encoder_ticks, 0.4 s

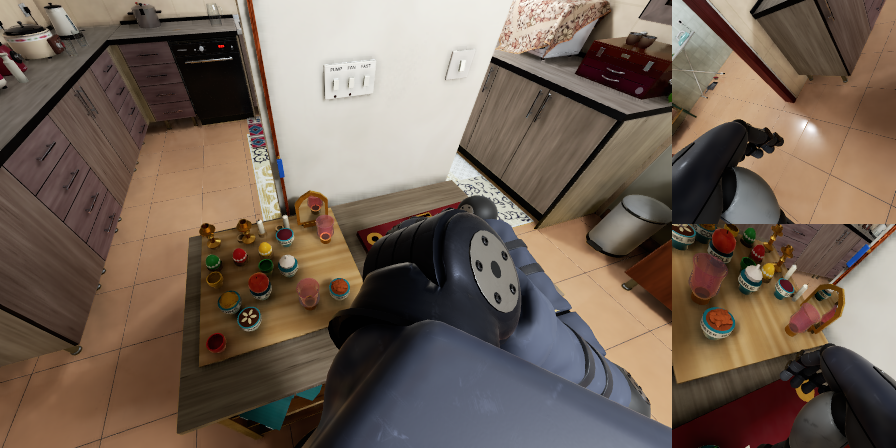R joints -52 11 70 119 76 -72 -44, 129 -531 151, -1 0 -100, 100 -8 -1, 70, tips 15 4 125, 21 89 125, 4 89 126, -12 90 122, -28 91 109. L joints 60 92 -67 141 52 -69 69, 400 340 297, 0 0 -100, -98 -20 0, 96, tips 15 12 123, 21 -106 124, 4 -106 125, -13 -107 122, -28 -104 102. Torso joints 815. Base. Head -61 47. Camera 88 -70 726, 33 -60 -73, -88 -48 0
1461,2169,2842,3406,2918,1232,1550,70,15,4,125,21,89,125,4,89,126,-12,90,122,-28,91,109,2735,3099,1291,3655,2638,1264,2829,96,15,12,123,21,-106,124,4,-106,125,-13,-107,122,-28,-104,102,815,0,0,2048,1349,2584

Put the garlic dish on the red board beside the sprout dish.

1575,2287,2737,3417,2737,1237,1802,70,15,4,125,21,89,125,4,90,126,-12,90,122,-28,91,109,2735,3098,1291,3654,2638,1263,2829,96,15,12,123,21,-106,124,4,-106,125,-13,-107,122,-28,-104,102,815,0,0,2048,1349,2583
